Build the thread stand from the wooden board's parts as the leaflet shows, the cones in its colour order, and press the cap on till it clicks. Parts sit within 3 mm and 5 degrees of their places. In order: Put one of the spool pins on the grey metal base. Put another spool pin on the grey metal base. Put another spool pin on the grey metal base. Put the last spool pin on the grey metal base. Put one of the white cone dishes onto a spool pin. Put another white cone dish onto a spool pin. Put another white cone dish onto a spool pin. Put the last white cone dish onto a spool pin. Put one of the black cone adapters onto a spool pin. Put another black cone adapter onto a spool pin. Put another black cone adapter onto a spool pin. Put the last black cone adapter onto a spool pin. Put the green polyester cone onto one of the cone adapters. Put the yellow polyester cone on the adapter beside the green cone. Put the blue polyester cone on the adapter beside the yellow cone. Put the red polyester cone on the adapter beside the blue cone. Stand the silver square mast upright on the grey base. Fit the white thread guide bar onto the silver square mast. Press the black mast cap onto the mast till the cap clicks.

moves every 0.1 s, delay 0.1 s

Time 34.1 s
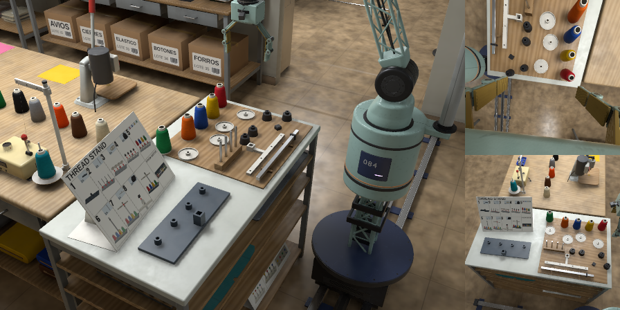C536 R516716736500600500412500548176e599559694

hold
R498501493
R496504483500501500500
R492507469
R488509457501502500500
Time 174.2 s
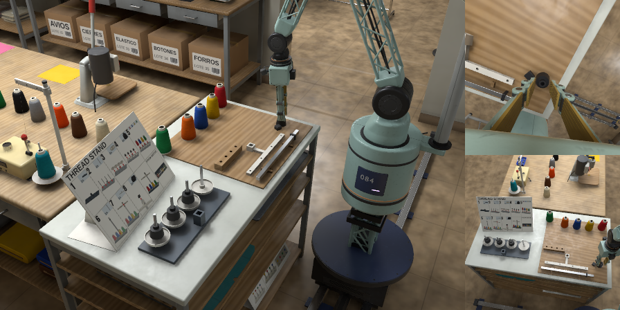C536 R555772710508600498524500597042e593581692

R500500500500500500460
R500500500500500500460
R500500500500500500460
hold
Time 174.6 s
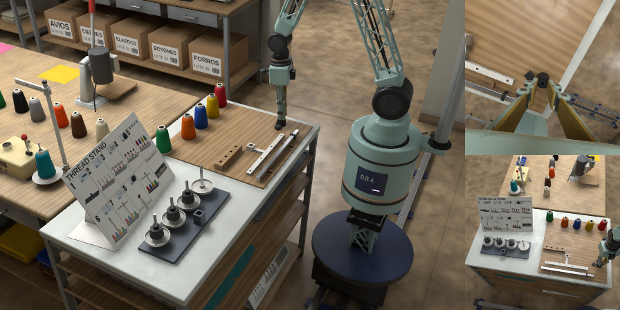C536 R555772710508600498524500597019e593581692

hold
R500498500
R500489500
R499478497
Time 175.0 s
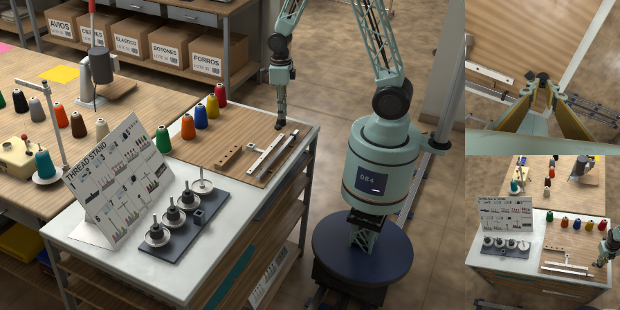C536 R555770710508600498524500597018e595580691

R491472486500498500500
R482472474500496499500
R475478463500495499500
R471486457498495499500
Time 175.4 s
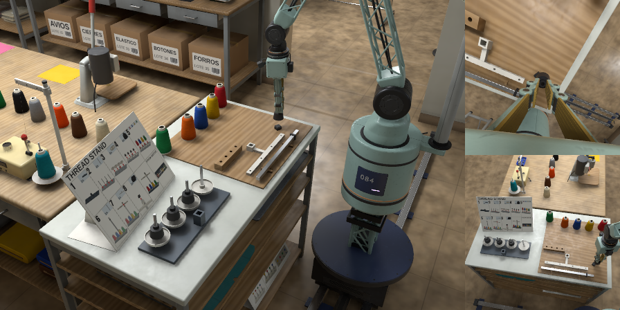C536 R548758700509600500519498598018e603575681

R469489456497494500500
R470489455497494501500
R471489455497494501500
R470490456497494501500
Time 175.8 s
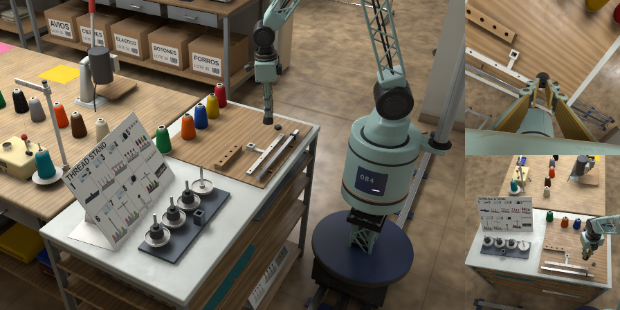C536 R535753680509600502511497599018e599576671

R470489456497494501500
R470489455497495501500
R470489455497495501500
R469489455497494500500
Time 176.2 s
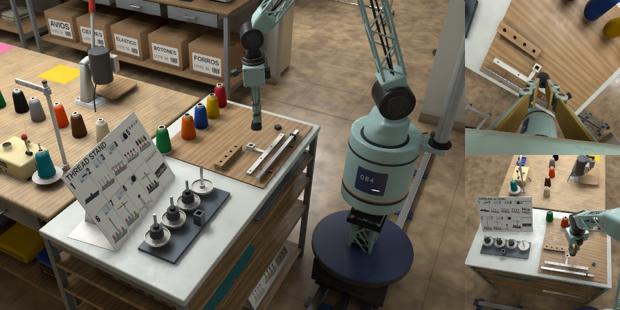C536 R522748661509600502502498600018e595577662

R470489455497494500500
R469490456498494501500
R469489456498494501500
R469489455498494501500
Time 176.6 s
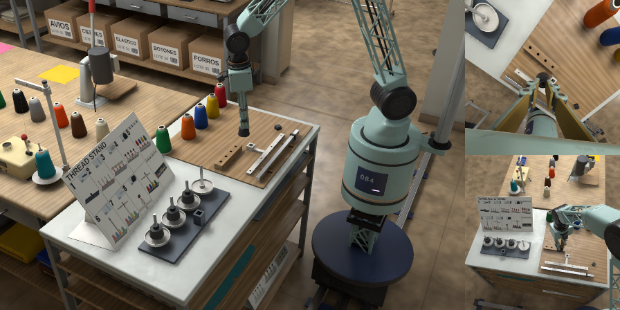C536 R508742641509600503493498600018e588581654

R470490455498494501500
R470490455498494501500
R469490456498494501500
R469490456498495500500
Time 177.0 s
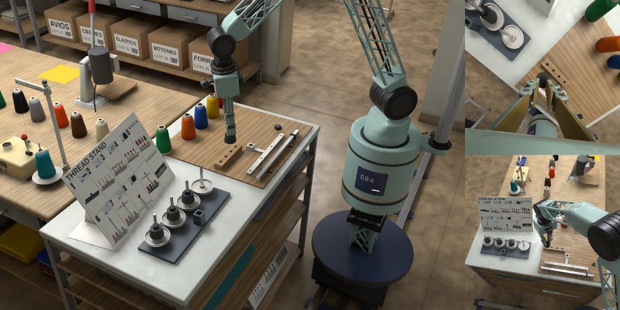C536 R495737622509600503484498599018e581585644

R470490456498495501500
R469490455498494501500
R469489455498494501500
R470492456498494501500
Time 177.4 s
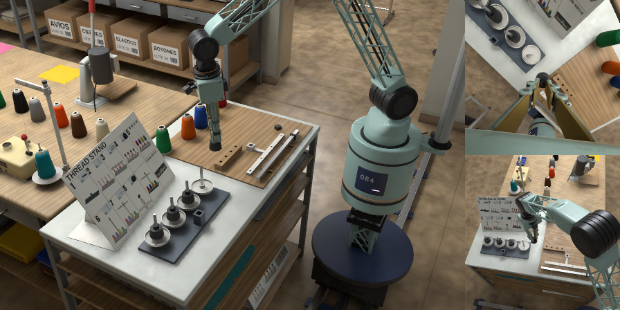C536 R482732602509600503476499597018e572592635

R474501461498495501500
R478510469499496501500
R488516483
R496516495
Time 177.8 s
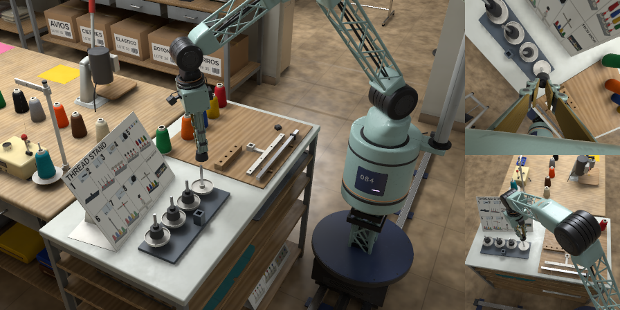C536 R473734589510599504470499595018e564600626

R500511500498500502500
R501506501
R500502500
hold
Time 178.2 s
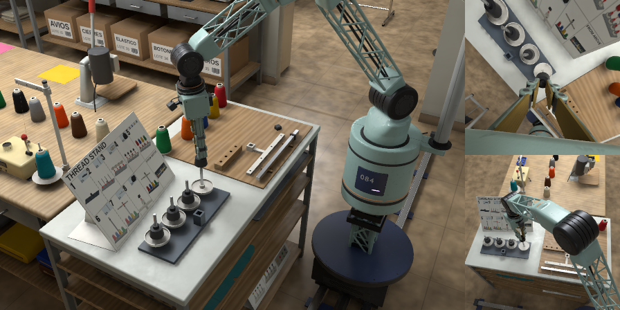C536 R473738589508600502470500595018e564600627

hold
hold
R500503501
R500507501
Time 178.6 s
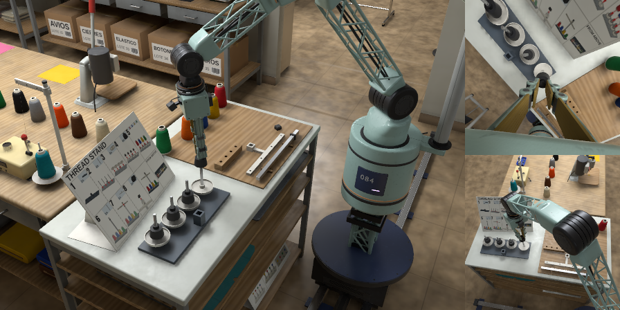C536 R473738589508600503470500595018e563600627

R500508500
R500506500
R500504500
hold
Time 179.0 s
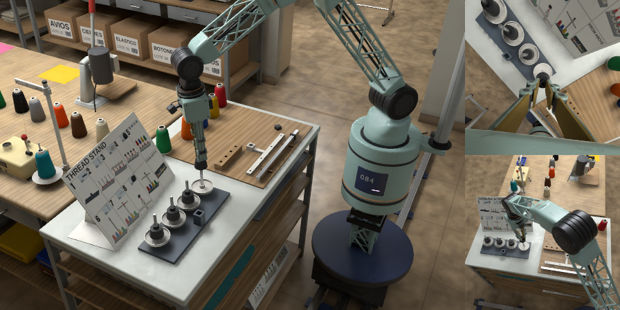C536 R473741589508600503470500595018e562601626

hold
hold
R500509500
R500519500
R500527500
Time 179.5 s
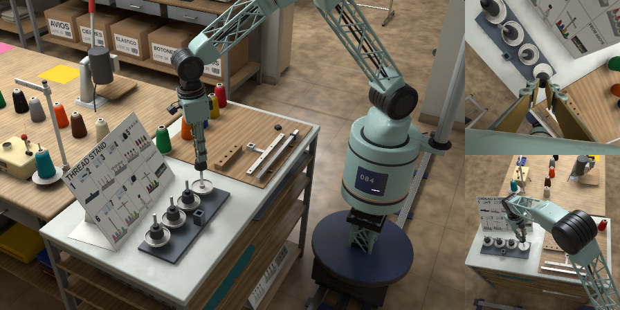C536 R473744589508600503470500595018e561603626

R500528500
R500527500
R500525500
R500519500
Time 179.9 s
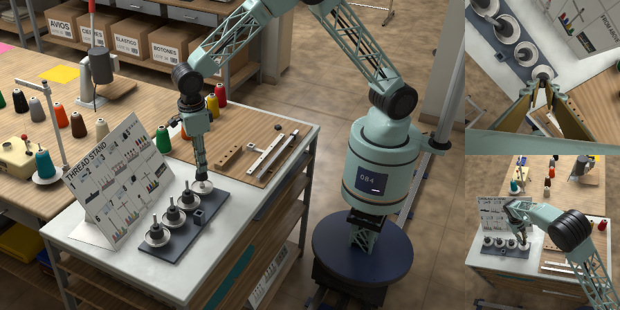C536 R473756589509600503470500595018e556607624

R500512500
R500507500
R500504500
hold
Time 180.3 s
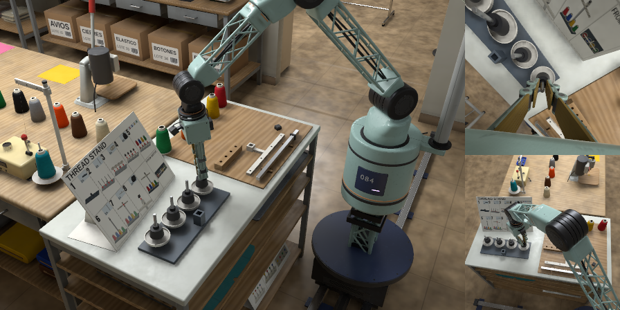C536 R473761589508600503470500595018e555608623

hold
R500501500500500500517
hold
hold
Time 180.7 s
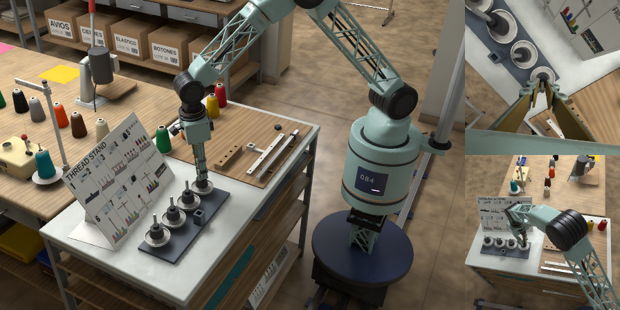C536 R473761589508600502470500595026e555608623

hold
hold
hold
R500488500
R500475501
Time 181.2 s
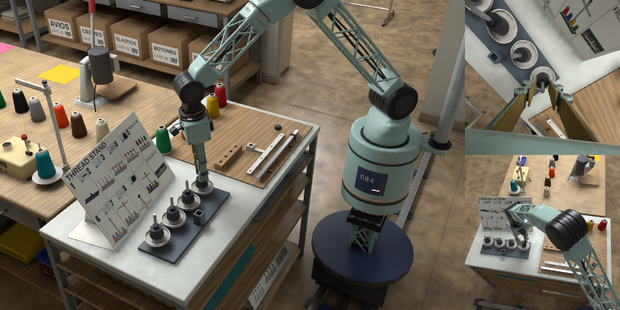C536 R473761589508600502470500595036e556607624

R499460503
R496453507500501500500
R488458519500503501500
R478471533500504502500
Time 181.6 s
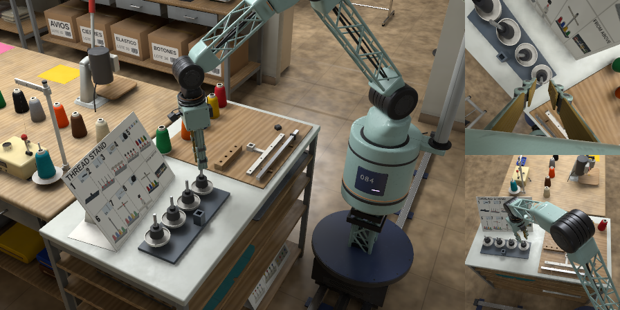C536 R471743592507600502471500596036e562601629

R472487543499505502500
R471497547499505502500
R470501548500506503500
R470502547500506504540
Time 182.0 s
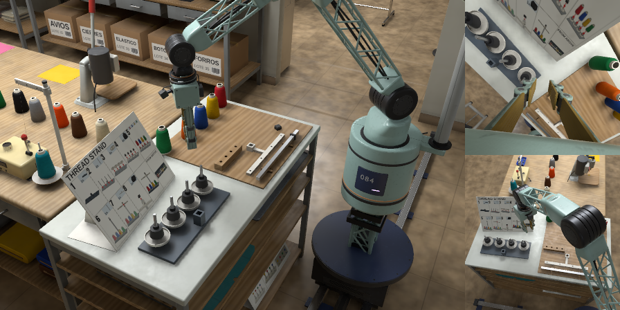C536 R459738611504600500478501598036e558601639

R470501548500506504540
R469502548501506504540
R470501547501505505540
R470501548501505505533
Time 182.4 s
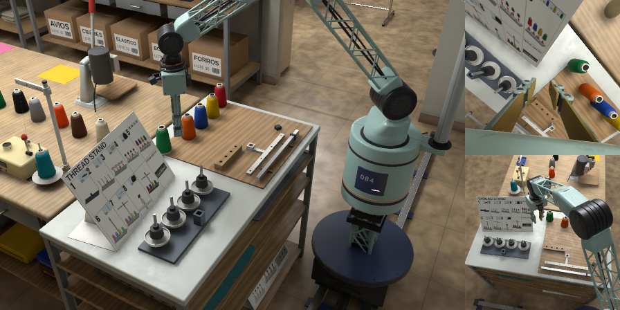C536 R446738631499600499487501599052e552604650

R470501548501506505500
R471504546501506505500
R474509541501505504500
R479516533501504504500
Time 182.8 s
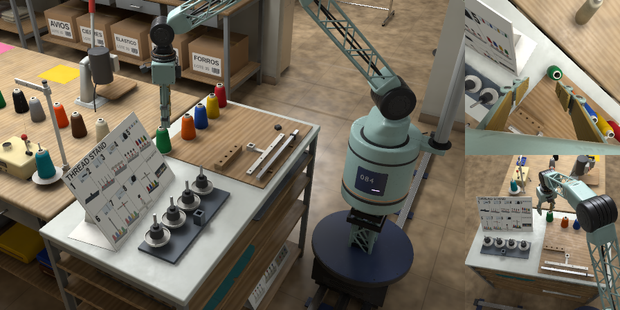C536 R433739652494600499495501600078e546609660

R488521519
R497517506
R499511499
R500506499
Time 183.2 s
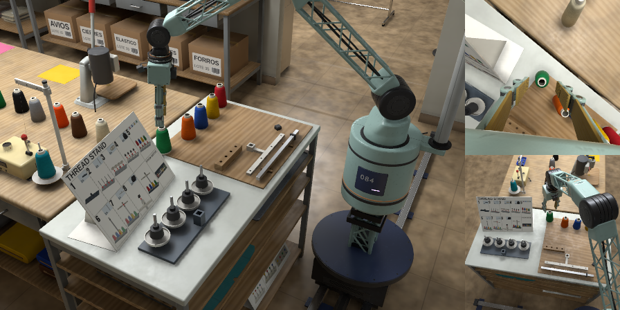C536 R429747659492600499498501600078e542612662

hold
R500501499
hold
hold
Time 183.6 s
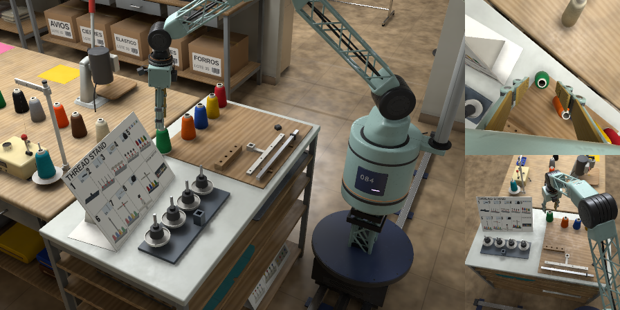C536 R429748659491600500498500600078e543612662

R500509500
R501519500
R500528499
R500528499
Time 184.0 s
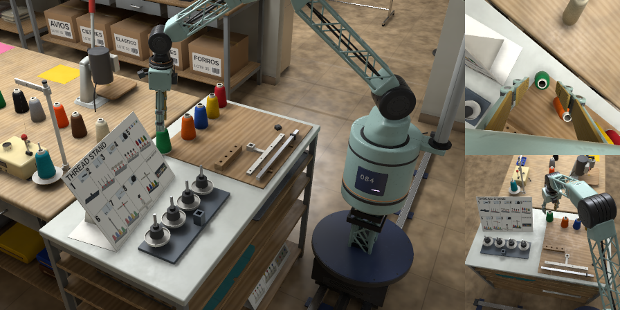C536 R429754659492600500498500600078e540615662

R500523500
R500515500
R500507500
R500504500
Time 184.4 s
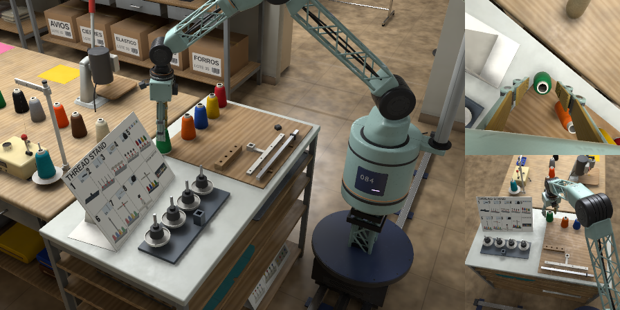C536 R429762659492600500498500600078e537618662

R501502500
hold
R500500500
hold
